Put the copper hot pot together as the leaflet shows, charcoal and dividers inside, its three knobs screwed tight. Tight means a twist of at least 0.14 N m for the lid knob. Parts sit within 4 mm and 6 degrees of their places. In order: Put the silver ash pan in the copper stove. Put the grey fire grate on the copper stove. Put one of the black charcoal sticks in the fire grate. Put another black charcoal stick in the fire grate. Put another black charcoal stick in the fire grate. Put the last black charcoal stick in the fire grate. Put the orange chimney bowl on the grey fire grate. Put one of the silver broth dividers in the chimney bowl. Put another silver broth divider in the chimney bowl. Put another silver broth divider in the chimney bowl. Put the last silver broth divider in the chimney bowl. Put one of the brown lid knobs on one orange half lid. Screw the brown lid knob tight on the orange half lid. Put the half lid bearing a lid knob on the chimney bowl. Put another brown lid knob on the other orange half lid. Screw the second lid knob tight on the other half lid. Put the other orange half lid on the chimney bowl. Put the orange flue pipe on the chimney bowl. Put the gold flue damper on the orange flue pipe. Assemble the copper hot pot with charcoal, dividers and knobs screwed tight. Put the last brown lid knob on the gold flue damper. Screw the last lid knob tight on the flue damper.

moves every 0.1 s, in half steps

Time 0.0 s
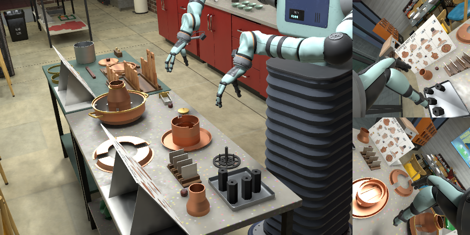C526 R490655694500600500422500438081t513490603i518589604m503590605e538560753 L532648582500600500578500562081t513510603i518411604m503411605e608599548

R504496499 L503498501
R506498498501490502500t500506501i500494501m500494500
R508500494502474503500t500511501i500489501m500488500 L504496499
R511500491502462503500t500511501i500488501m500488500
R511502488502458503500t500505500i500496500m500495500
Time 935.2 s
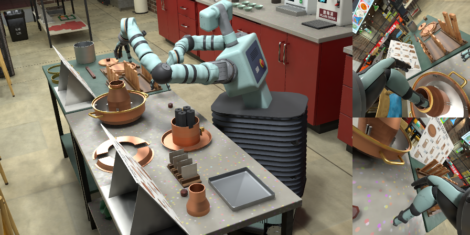C526 R464715783500600499405501532081t513489603i518589604m504590605e507672847 L425659748501600500564499424081t513511603i518411604m503410606e474655679

B477523499
B475525499
B480520500
B490510500
hold
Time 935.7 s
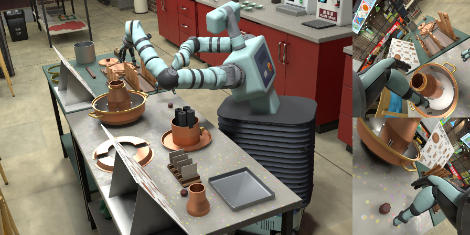C526 R470714768500600501405500532081t513489603i518589604m504590605e512672834 L431658733500600501564501423081t513511603i518411604m503410606e479655666

hold
hold
hold
hold
hold
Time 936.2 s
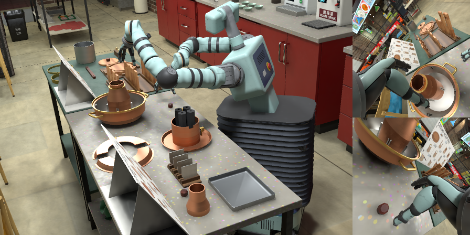C526 R470714769500600500405500532081t513489603i518589604m504590605e512672834 L431658734500600501564500423081t513511603i518411604m503410606e480655666

hold
hold
hold
hold
hold
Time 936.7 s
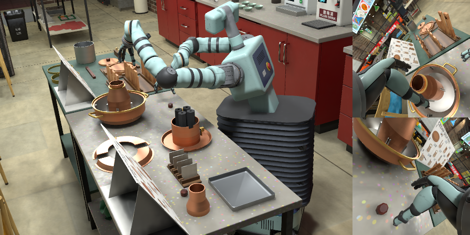C526 R469714770500600500405500533081t513489603i518589604m504590605e512672834 L431658734501600501564500423081t513511603i518411604m503410606e480655666

hold
hold
B505495500
B514485501
B521477502
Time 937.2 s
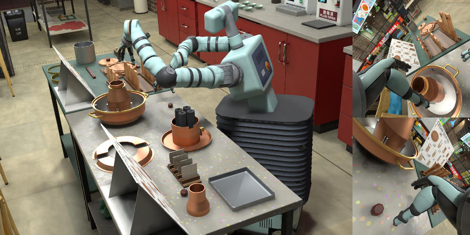C526 R468714774500600501405500532081t513489603i518589604m504590605e511672838 L429658738500600501565501424081t513511603i518411604m503410606e478655670

B522475502
B517481501
hold
hold
hold
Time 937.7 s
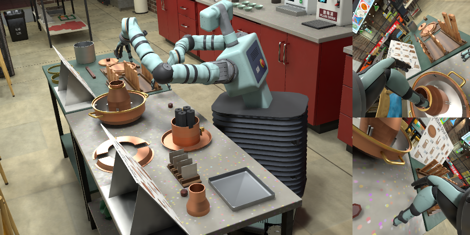C526 R465714782500600500405500532081t513489603i518589604m504590605e507672847 L426658746500600501565500424081t513511603i518411604m503410606e475655679

hold
hold
hold
hold
hold
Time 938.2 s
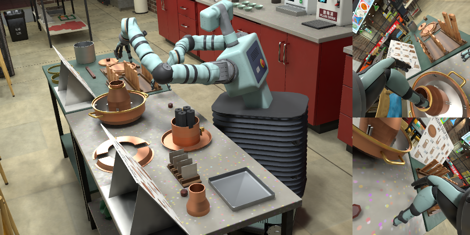C526 R464714783500600500405500532081t513489603i518589604m504590605e507672847 L426658747501600500565500424081t513511603i518411604m503410606e475655679

hold
hold
hold
hold
hold
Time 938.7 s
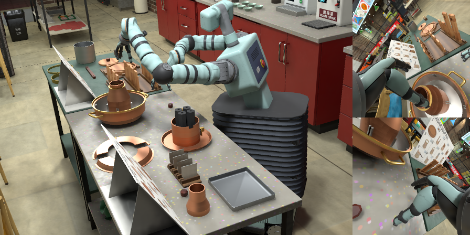C526 R464714783500600500405500532081t513489603i518589604m504590605e507672847 L426658747501600500565500424081t513511603i518411604m503410606e475655679

hold
hold
hold
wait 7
B498502500
B491510500
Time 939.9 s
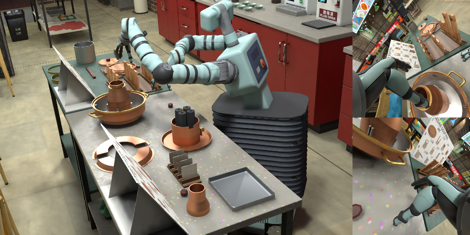C526 R465714782500600500405500532081t513489603i518589604m504590605e507672847 L426658747501600500565500424081t513511603i518411604m503410606e475655679

B482520500
B477525500
B479522501
B487513501
hold
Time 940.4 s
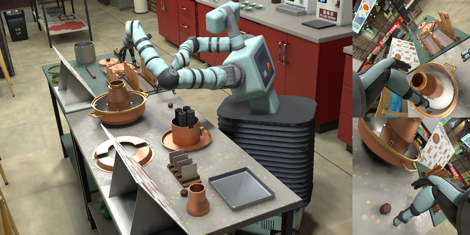C526 R470713767500600501405499532081t513489603i518589604m504590605e512672833 L432658730500600502565501424081t513511603i518411604m503410606e480655665

hold
hold
hold
hold
hold
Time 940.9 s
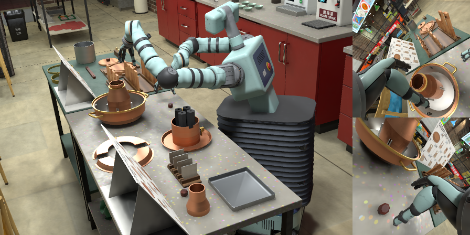C526 R470714769500600500405500532081t513489603i518589604m504590605e512672833 L431658733501600501565500424081t513511603i518411604m503410606e481655665

hold
hold
hold
hold
hold
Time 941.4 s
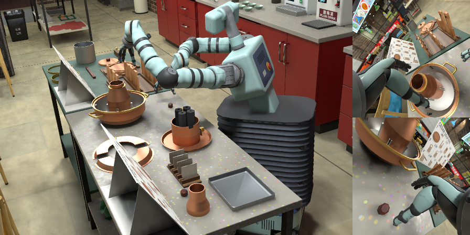C526 R470714769500600500405500532081t513489603i518589604m504590605e512672833 L431658733501600501565500424081t513511603i518411604m503410606e480655665

hold
B501499500
B508493500
B518483500
B525477499
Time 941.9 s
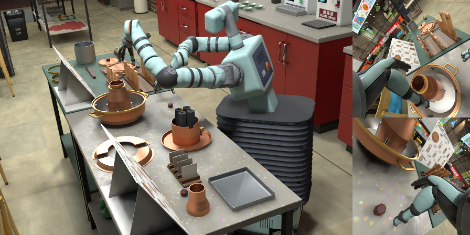C526 R468714772500600501405500532081t513489603i518589604m504590605e510672839 L429658736500600501565501424081t513511603i518411604m503410606e478655671

B525478499
B517485500
hold
hold
hold
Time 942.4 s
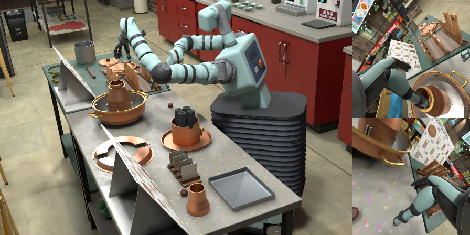C526 R464714782500600500405500532081t513489603i518589604m504590605e506672847 L425658747500600501565500424081t513511603i518411604m503410606e474655679

hold
hold
hold
hold
hold
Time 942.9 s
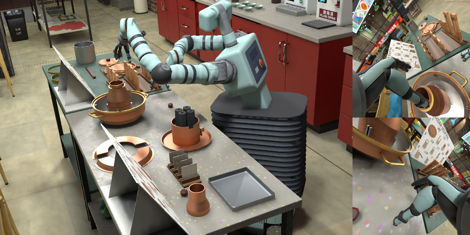C526 R463714783500600500405500532081t513489603i518589604m504590605e506672847 L424659747501600500565500424081t513511603i518411604m503410606e474655679

hold
hold
hold
hold
hold
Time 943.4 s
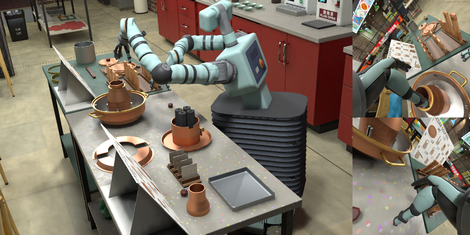C526 R463714782500600500405500532081t513489603i518589604m504590605e506672847 L424658747501600500565500424081t513511603i518411604m503410606e474655679

hold
hold
hold
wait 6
B498502500
B490509499
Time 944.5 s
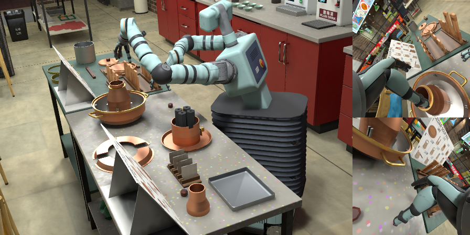C526 R463714782500600500405500532081t513489603i518589604m504590605e506672847 L425658747501600500565500424081t513511603i518411604m503410606e474655679

B480518498
B475524498
B478521498
B487512499
hold
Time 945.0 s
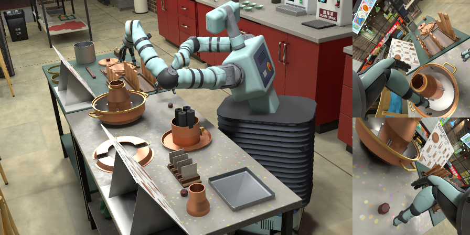C526 R470713768500600501405499532081t513489603i518589604m504590605e512672834 L432658732500600501564501423081t513511603i518411604m503410606e479655666

hold
hold
hold
hold
hold
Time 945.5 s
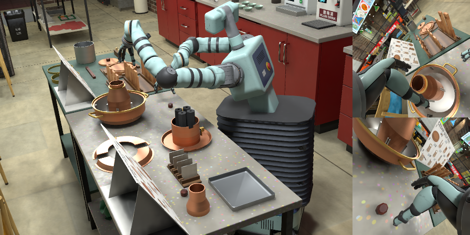C526 R469714770500600500405500533081t513489603i518589604m504590605e512672834 L430658735500600501564500423081t513511603i518411604m503410606e480655666

hold
hold
hold
hold
hold
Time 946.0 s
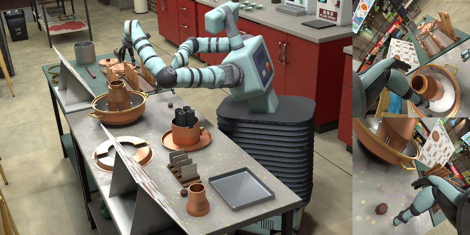C526 R469714770500600500405500533081t513489603i518589604m504590605e512672834 L430658735501600501564500423081t513511603i518411604m503410606e479655666

hold
B501499500
B507494500
B518486501
B525479502
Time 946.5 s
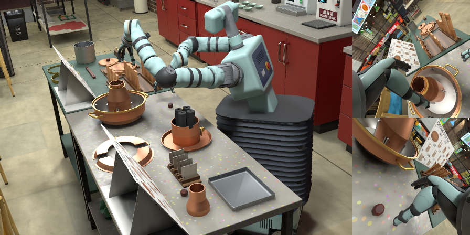C526 R469714771500600500405500532081t513489603i518589604m504590605e510672839 L430658736500600501564501423081t513511603i518411604m503410606e477655671

B525478501
B518485500
hold
hold
hold
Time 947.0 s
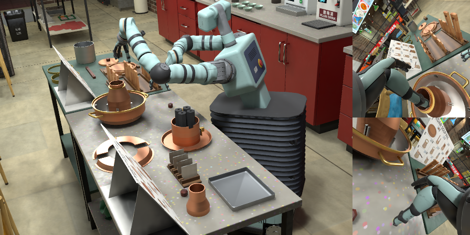C526 R463714782500600500405500532081t513489603i518589604m504590605e505672847 L424658747500600501564500424081t513511603i518411604m503410606e473655679

hold
hold
hold
hold
hold
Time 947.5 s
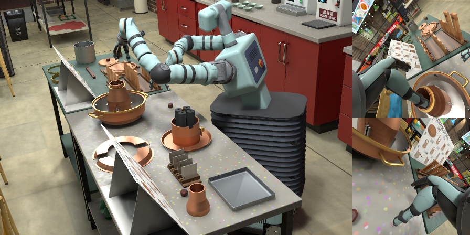C526 R462714783500600500405500532081t513489603i518589604m504590605e505672847 L424658747501600500564500424081t513511603i518411604m503410606e473655679

hold
hold
hold
hold
hold
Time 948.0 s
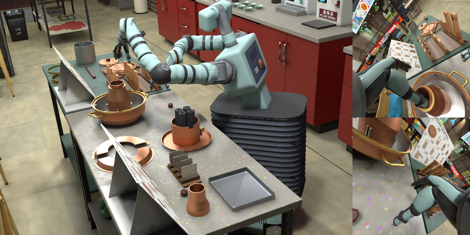C526 R463714783500600500405500532081t513489603i518589604m504590605e505672847 L424658747501600500564500424081t513511603i518411604m503410606e473655679

hold
hold
hold
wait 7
B496503500
B486511501
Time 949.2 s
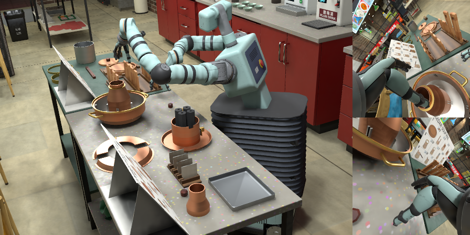C526 R463715782500600499405501532081t513489603i518589604m504590605e506672846 L424659746501600500564500424081t513511603i518411604m503410606e473655678

B475518501
B471521501
B477517502
B488509501
hold
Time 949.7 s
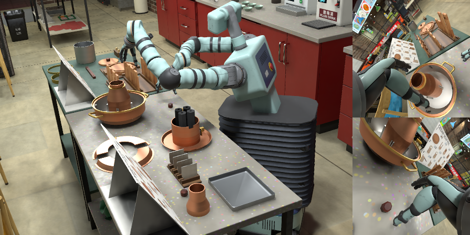C526 R471713767499600501405499532081t513489603i518589604m504590605e513672834 L433658731500600501565501424081t513511603i518411604m503410606e481655666

hold
hold
hold
hold
hold
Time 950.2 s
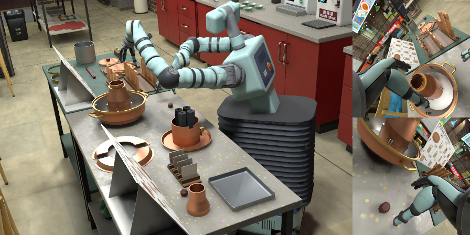C526 R471714768500600500405500532081t513489603i518589604m504590605e513672834 L432658733500600501565500424081t513511603i518411604m503410606e481655665

hold
hold
hold
hold
hold
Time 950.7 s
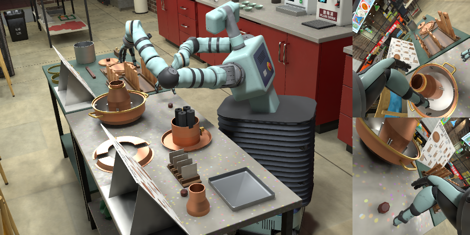C526 R470714769500600500405500532081t513489603i518589604m504590605e513672834 L432658733501600501565500424081t513511603i518411604m503410606e481655666

hold
B501499500
B508493500
B520484500
B527478499
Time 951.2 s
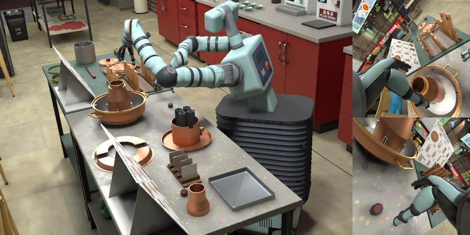C526 R467714775500600500405500532081t513489603i518589604m504590605e510672839 L429658739500600501565501424081t513511603i518411604m503410606e478655671

B526479499
B518486500
hold
hold
hold
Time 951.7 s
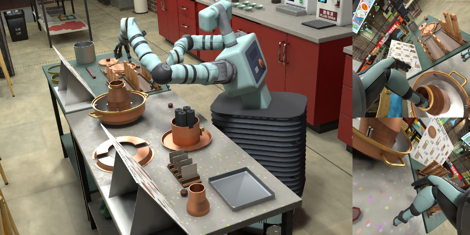C526 R464713781500600500405500532081t513489603i518589604m504590605e505672847 L425658746500600501565501424081t513511603i518411604m503410606e474655679

hold
hold
hold
hold
hold
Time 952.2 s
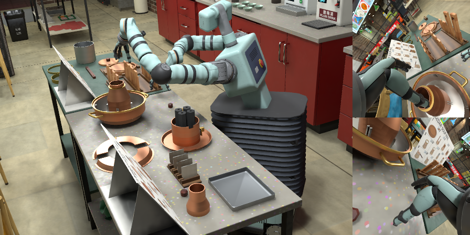C526 R463714782500600500405500532081t513489603i518589604m504590605e505672847 L424658747501600501565500424081t513511603i518411604m503410606e474655679

R504496499
hold
hold
hold
hold
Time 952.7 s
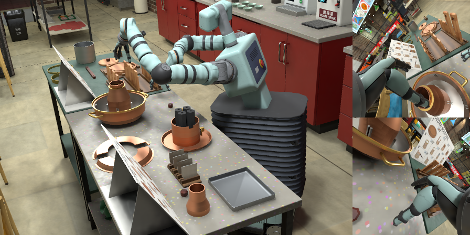C526 R463714782500600500405500532081t513489603i518589604m504590605e505672847 L424658747501600501565500424081t513511603i518411604m503410606e474655679

hold
hold
R503496501
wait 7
B495505500
B485515499
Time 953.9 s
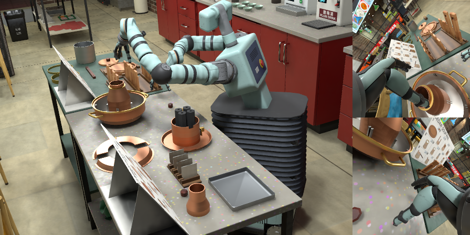C526 R463714782500600499405500532081t513489603i518589604m504590605e506672846 L424659747501600500565500424081t513511603i518411604m503410606e474655678

B477522498
B476523498
B483517498
hold
hold
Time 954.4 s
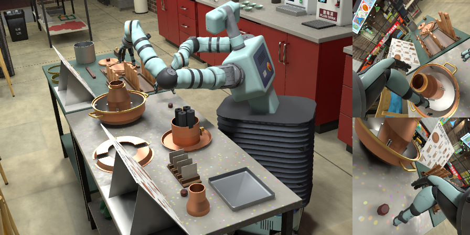C526 R469713768500600501405499532081t513489603i518589604m504590605e512673835 L431658733500600501564501423081t513511603i518411604m503410606e478655667

hold
hold
hold
hold
hold
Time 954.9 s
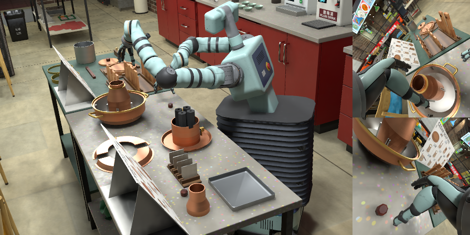C526 R469714770500600500405500533081t513489603i518589604m504590605e511672835 L430658734500600501564500423081t513511603i518411604m503410606e479655667

hold
hold
hold
hold
hold
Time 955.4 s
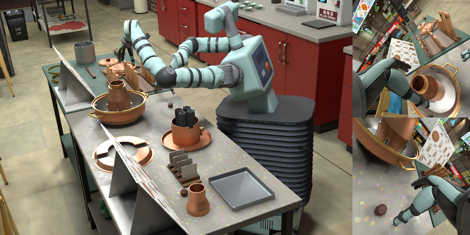C526 R469714770500600500405500533081t513489603i518589604m504590605e511672835 L430658735500600501564500423081t513511603i518411604m503410606e479655667

hold
B504495500
B513486501
B520478501
B522476501
